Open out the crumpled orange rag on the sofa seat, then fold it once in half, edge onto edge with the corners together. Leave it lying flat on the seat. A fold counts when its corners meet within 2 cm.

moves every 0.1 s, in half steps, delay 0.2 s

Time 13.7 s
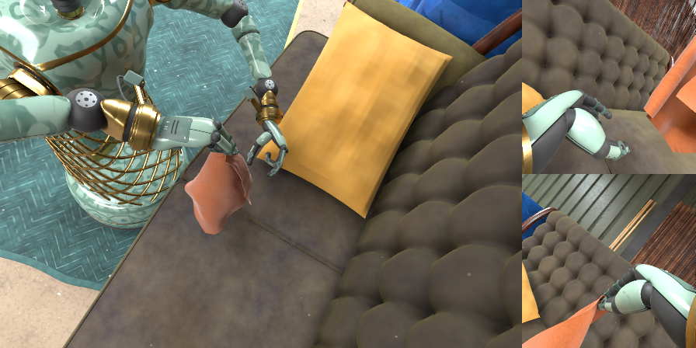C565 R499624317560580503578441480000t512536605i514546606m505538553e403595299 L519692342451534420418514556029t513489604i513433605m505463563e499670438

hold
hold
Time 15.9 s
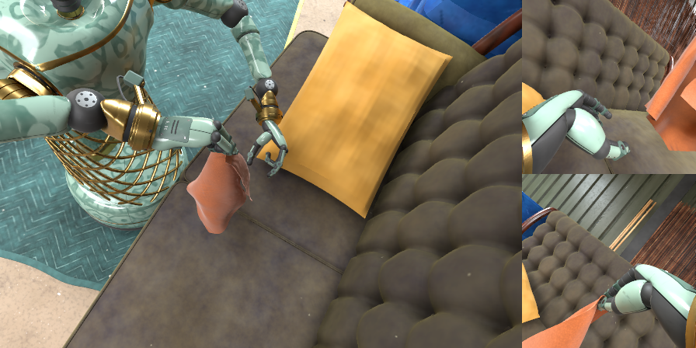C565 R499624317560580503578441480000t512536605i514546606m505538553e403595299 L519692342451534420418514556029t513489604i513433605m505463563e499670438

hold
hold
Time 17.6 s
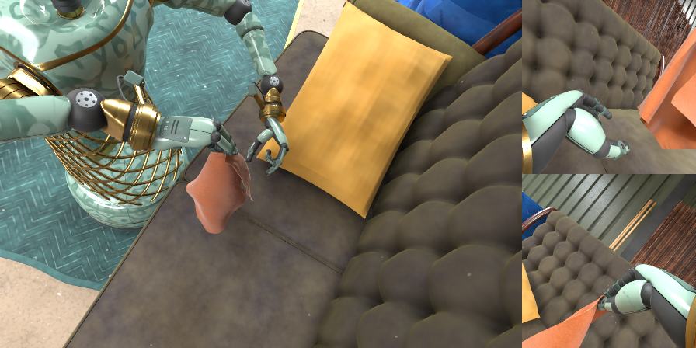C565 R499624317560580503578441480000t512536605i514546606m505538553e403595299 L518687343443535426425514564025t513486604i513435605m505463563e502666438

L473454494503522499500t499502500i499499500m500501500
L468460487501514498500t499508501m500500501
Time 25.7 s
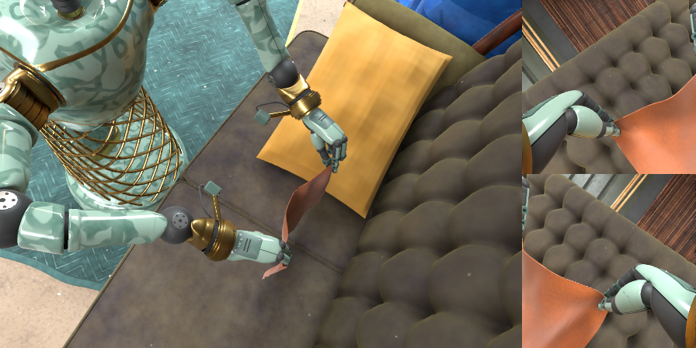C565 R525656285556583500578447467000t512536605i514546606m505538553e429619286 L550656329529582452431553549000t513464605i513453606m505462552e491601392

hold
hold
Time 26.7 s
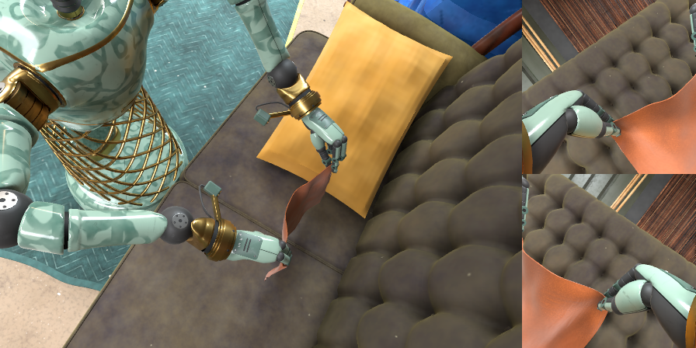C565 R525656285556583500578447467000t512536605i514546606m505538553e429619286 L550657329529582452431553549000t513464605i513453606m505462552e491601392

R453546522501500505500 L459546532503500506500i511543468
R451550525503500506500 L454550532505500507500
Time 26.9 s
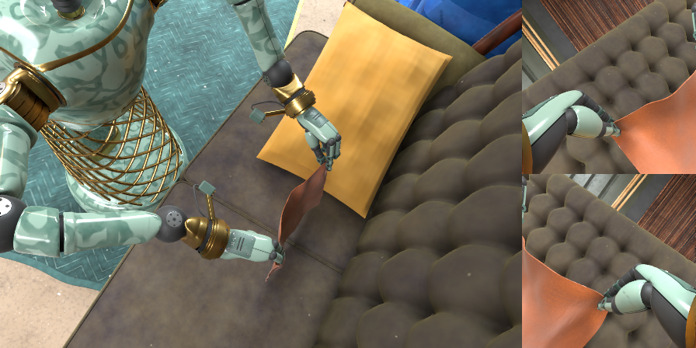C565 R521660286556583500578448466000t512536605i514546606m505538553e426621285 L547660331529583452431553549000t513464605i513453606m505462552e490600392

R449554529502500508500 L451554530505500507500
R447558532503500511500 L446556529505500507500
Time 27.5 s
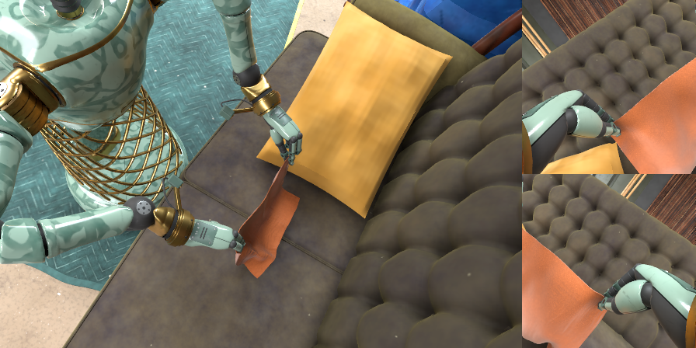C565 R505677295549587503582455464000t512536605i514546606m505538553e418628281 L531677341522587456427545551000t513464605i513453606m505462552e490602390

R445572531505498512500 L445570531506500510500
R447572532502500508500 L445572531505500507500e528548491
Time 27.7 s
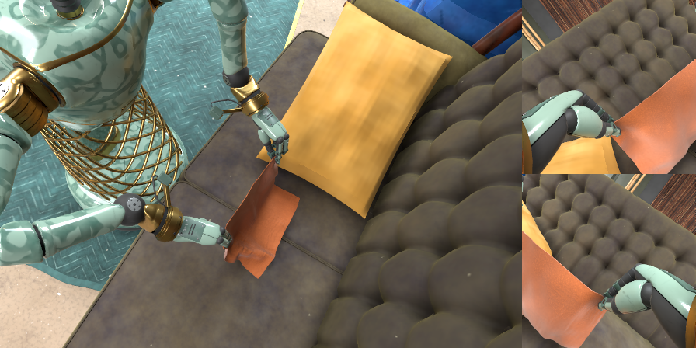C565 R497685299544590505584460463000t512536605i514546606m505538553e415633280 L523685346519590460425539553000t513464605i513453606m505462552e491606386

R447570532501500505500 L447570532
R447568532i510458469 L450570531501500503500
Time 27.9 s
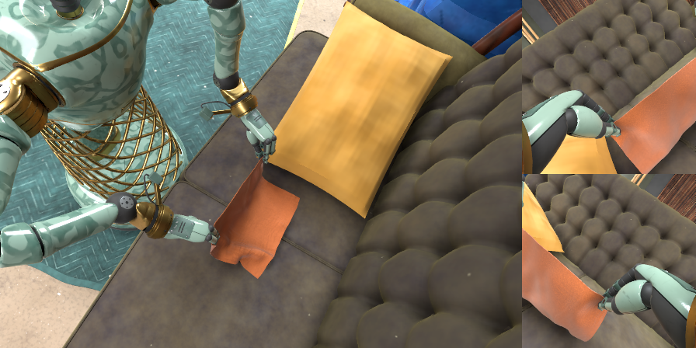C565 R492691302542591506585464463000t512536605i514546606m505538553e414635280 L519691348516591461424536554000t513464605i513453606m505462552e492609385

R448568530e489546503 L448568530e526576494
R452564528 L449562529e524574502
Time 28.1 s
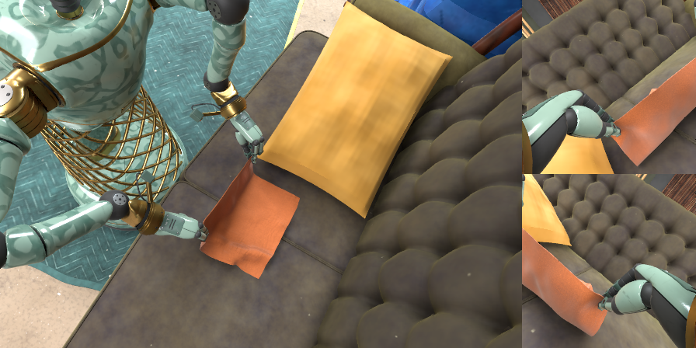C565 R486699305540591507586465463000t512537605i514546606m505538553e413639280 L513699352515591462423535554000t513464605i513453606m505462552e496616383

R455556527 L452556528
R455548527 L456548525
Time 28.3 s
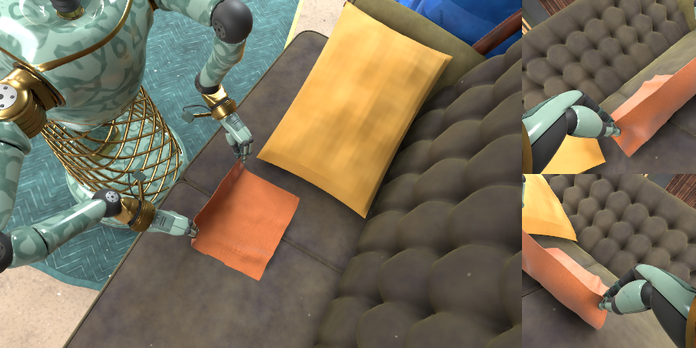C565 R481706308540592507586466463000t512537605i514546606m505538553e412645280 L507706355514591462423534554000t513464605i513453606m505462552e499625382

R456540525 L458540525
R458534525 L458534525i511543468e500550504
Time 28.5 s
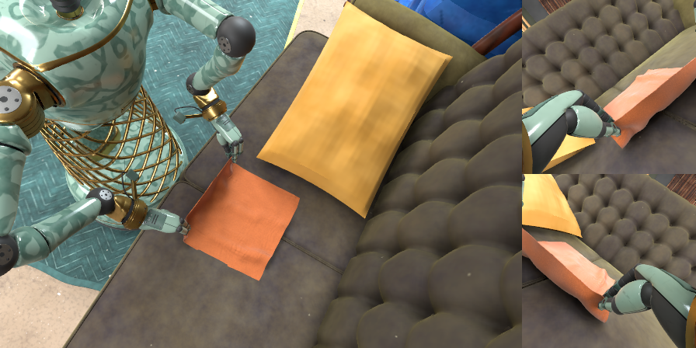C565 R476712311540592507586466463000t512537605i514546606m505538553e412649281 L502712358514591462423534554000t513464605i513453606m505462552e500634382

R462526522 L462528522e507544516
R476516514 L478518515
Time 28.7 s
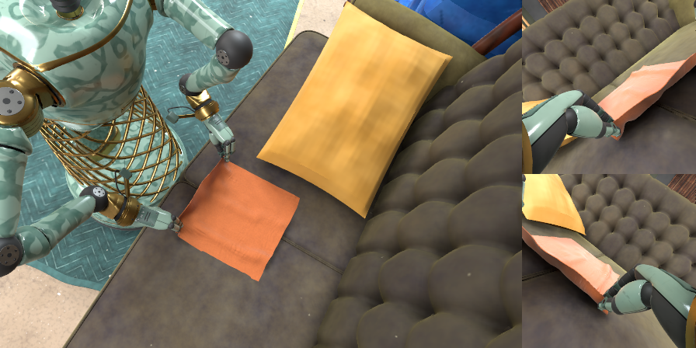C565 R471716314540592507586466463000t512537605i514546606m505538553e411653281 L497717361514591462423534554000t513464605i513453606m505462552e499642381

hold
L499502502
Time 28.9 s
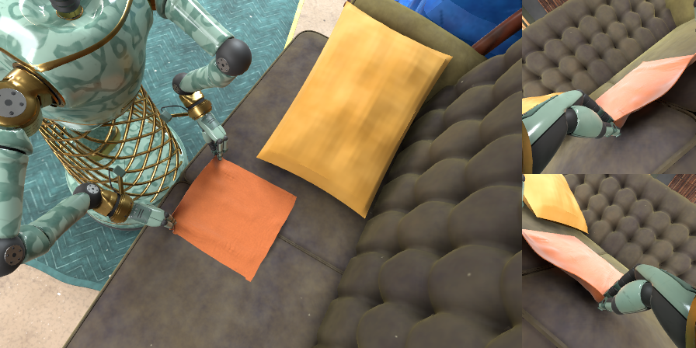C565 R466719316540592507586466463000t512537605i514546606m505538553e411655282 L493719363514591462423534554000t513464605i513453606m505462552e500648383

hold
hold
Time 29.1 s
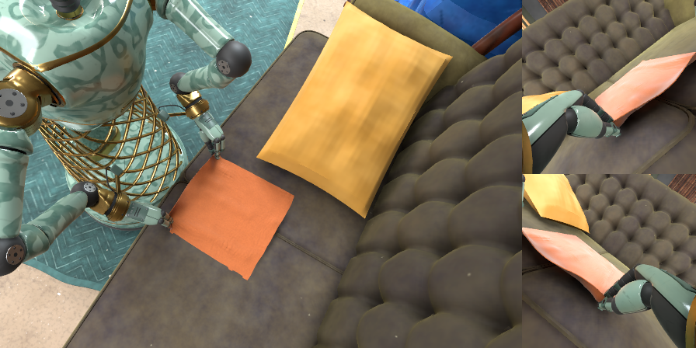C565 R465720317539592507586466463000t512537605i514546606m505538553e410656282 L492720364514592462423534554000t513464605i513453606m505462552e500649383

hold
R519480490502504501500 L519478490501496503500
R540456479502508504500 L540454479501492505500
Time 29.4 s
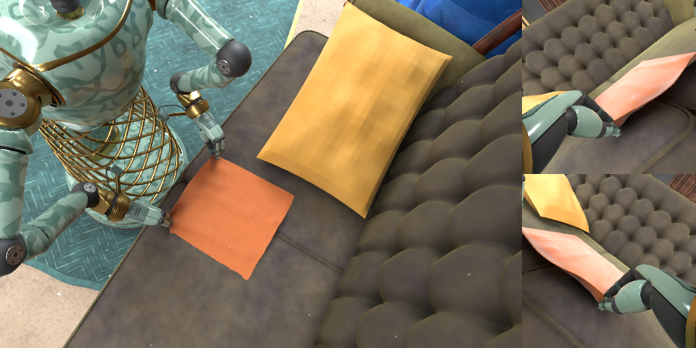C565 R465720317539592507586466463000t512537605i514546606m505538553e410656282 L492720364514592462423534554000t513464605i513453606m505462552e500649383

R553446472504508505500 L550448473501492505500
R559448469505510507500i510458469 L558448471502490508500
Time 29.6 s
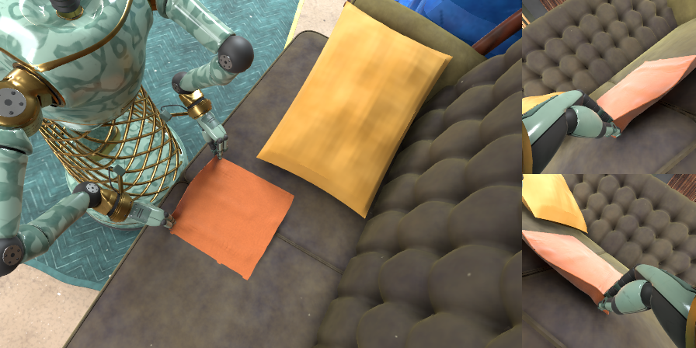C565 R468717315539592507586467461000t512537605i514546606m505538553e411654282 L495716362513592463422533553000t513464605i513453606m505462552e500646383

R569446464507512511500 L568444465504488514500
R577446459511514513500 L577444459506486517500
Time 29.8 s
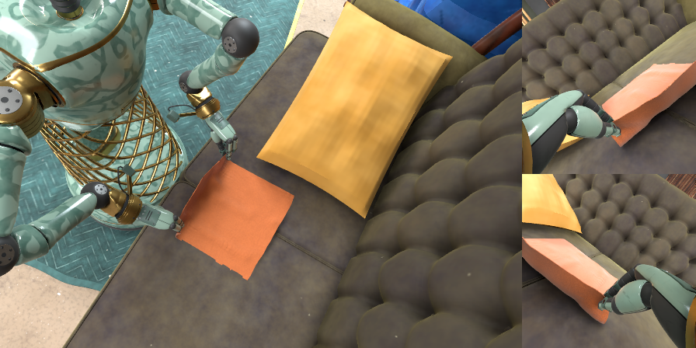C565 R475711312537593508585470457000t512537605i514546606m505538553e411650281 L500711359512593464419530551000t513464605i513453606m505462552e502635384

R579464458514514515500 L579464458506484517500
R579490458513514517500e559462510 L578490460505484519500
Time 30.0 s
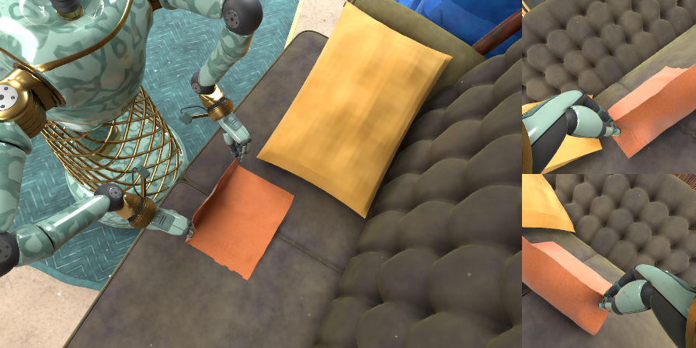C565 R483705307533594509584475452000t512537605i514546606m505538553e414644280 L509704355509594467415524547000t512464605i513453606m505462552e502624388

R578516457513514517500e566482517 L577516459504486521500
R572538458514514515500 L575538462504488521500
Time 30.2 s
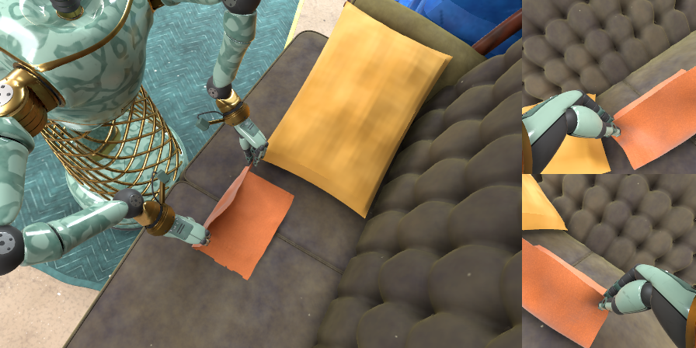C565 R491701303527595513583483447000t511537605i514546606m505538553e419638280 L517701350504595470411517542000t512464605i513453606m505462552e501615391

R562544464512514511500 L563546469504488516500
R551544471510512510500i509461470 L551544476504490514500
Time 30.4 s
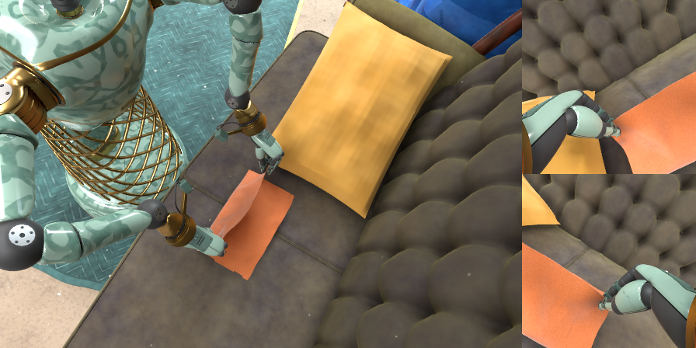C565 R500704298522596517581492442000t510537604i514545606m505538553e427636282 L526704345497596471408509538000t512464605i513453606m505462552e501615391

R541546477508510509500 L541544480504492514500
R534546480508508509500 L538544482502492513500
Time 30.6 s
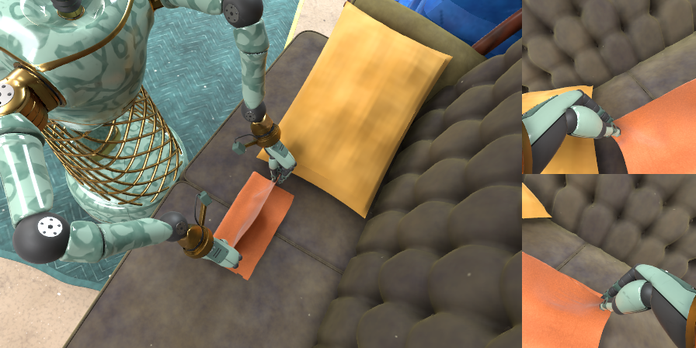C565 R507708294519596521579498438000t510538604i514543605m505538553e434636285 L532708342493596473406502534000t512464605i513453606m505462552e501620388

R528546484507506508500 L531546486501494510500
R521542487506504506500 L522542490502496508500
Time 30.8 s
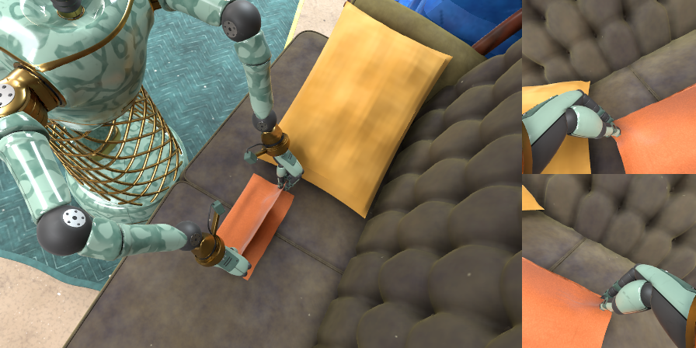C565 R511713292516596524577504436000t509538604i514543605m505538553e440638288 L537713339488596474405496531000t512464605i513453606m505462552e501626385

R510526494503504502500 L510526494i511543468
R503508499
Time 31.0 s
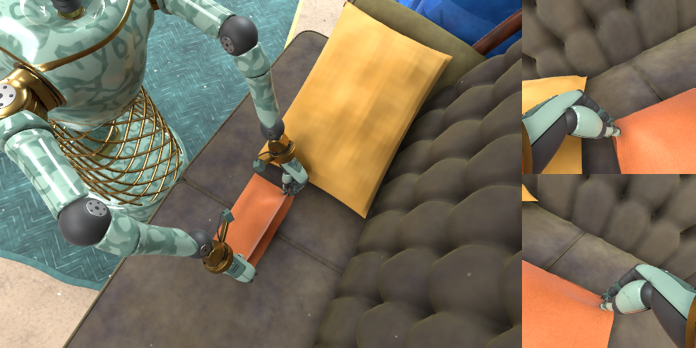C565 R514718290513596527575508435000t509538604i514543605m505538553e446640292 L540718337485595474405492529000t512464605i513453606m505462552e501632383

R496502502
hold
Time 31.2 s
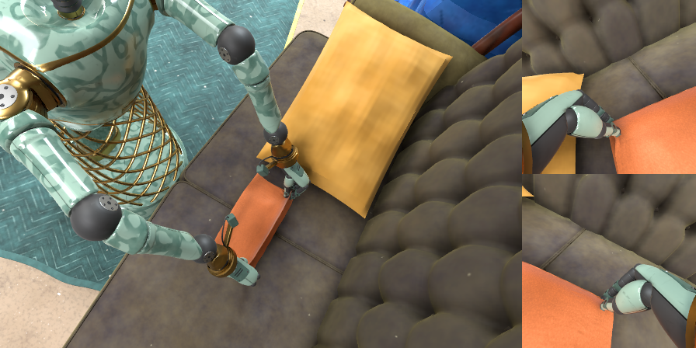C565 R515720289513595528575509434000t509538604i514543605m505538553e449642295 L541720337483595475405491528000t512464605i513453606m505462552e500637381

hold
hold
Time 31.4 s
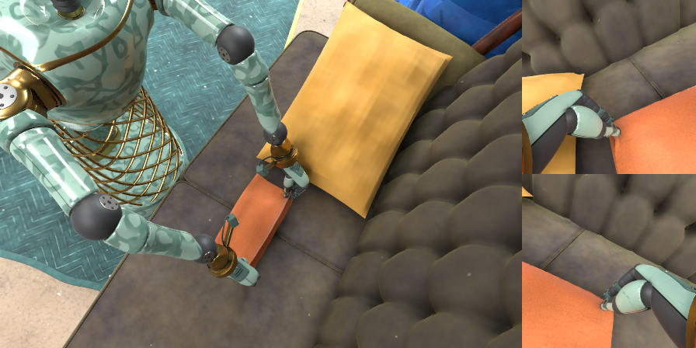C565 R515720289513595528575509434000t509538604i514543605m505538553e449642295 L541720337484595475405491528000t512464605i513453606m505462552e499637381

R495500504
R494500506 L500500504
hold
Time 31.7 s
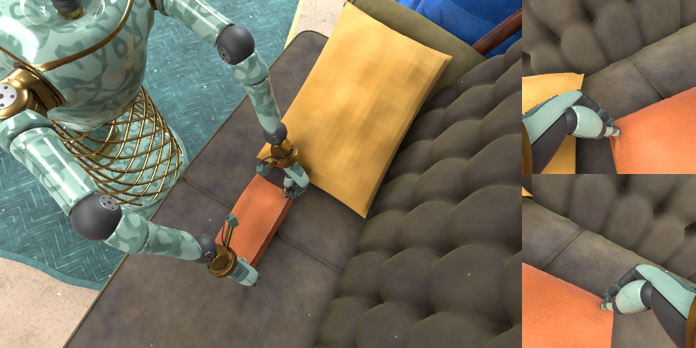C565 R515720289513595527575509434000t509538604i514543605m505538553e449642295 L541720337484595475404491528000t512464605i513453606m505462552e499637381

R495502504
R495502504 L498502503
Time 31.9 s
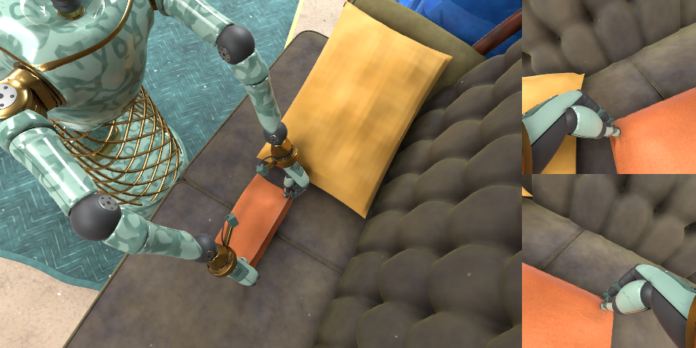C565 R515720289513595527574509434000t509538604i515543605m505538553e449642295 L541720337484595475404491528000t512464605i513453606m505462552e500637381

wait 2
Ri509462471 Li510541471
Rt509531481i507469479m500500501 Lt505465480i508536477m500500501
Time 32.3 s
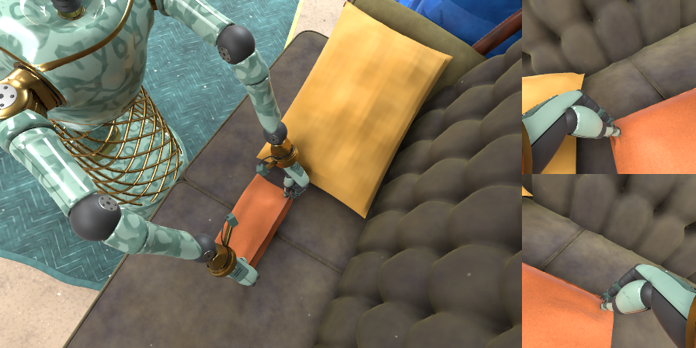C565 R515720289513595527575509434000t509538604i515543605m505538553e449642295 L541720337484595475404491528000t512464605i513453606m505462552e500636381

Rt506509494i502489493m500499505 Lt502487493i503516492m500501505
Rt504489500i498509500m500499509 Lt501508499i500495499m500502507
Rt504485500i498514500 Lt500513499i499491499m500501506
Rt505483502i496517501 Lt499514499i497489499m500500505
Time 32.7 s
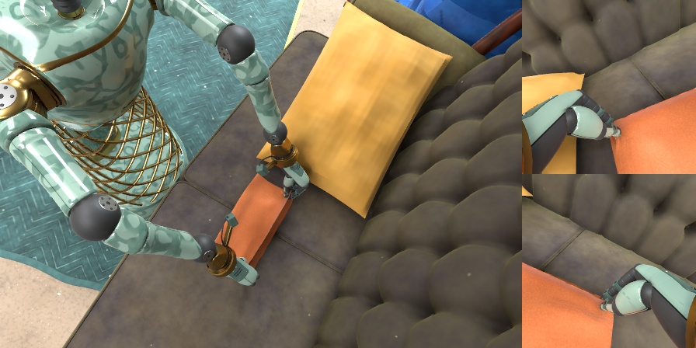C565 R515720289513595527575509434000t509537603i516542605m505537556e449642295 L541720337484595475404491528000t513465605i515453606m505463555e500636381

Rt503489501i498510500m500500502 Lt499510500i498492500m500500504
Rt501496500i499503500 Lt500503500i499497500m500500502
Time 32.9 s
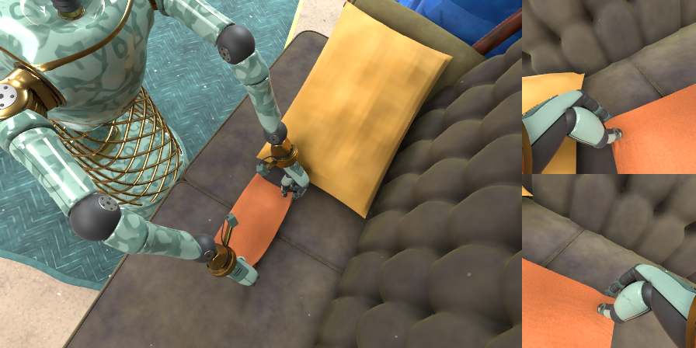C565 R515720289513595527574509434003t512528604i514551605m505537561e449642295 L541720337484595475404491528003t513472604i514449605m505464559e500637381

Rt500498500i500501500 L498500503t500502500i500498500m500500501
R497488494i500501500 L507488508t500502500i500498500
